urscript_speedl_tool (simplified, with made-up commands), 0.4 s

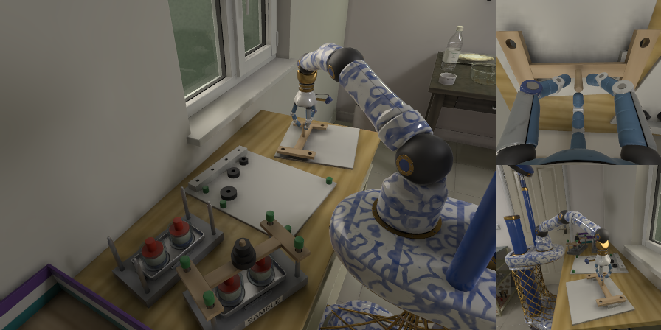R 203 647 1195, 0 100 -1, -80 -1 -61, 29, tips 0 -22 146, 20 11 147, -20 11 147. Base. Camera 744, -3 58 82, 100 5 0

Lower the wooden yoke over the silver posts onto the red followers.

speedl(in_tool([-0.001, 0.001, 0.078, 0.00, 0.00, 0.00]), a=5)
rq_move(229)
set_thumb([0.000, 0.017, 0.000])
set_index([-0.017, -0.009, 0.000])
set_middle([0.015, -0.006, 0.000])
set_base([0.000, 0.000, 0.000])
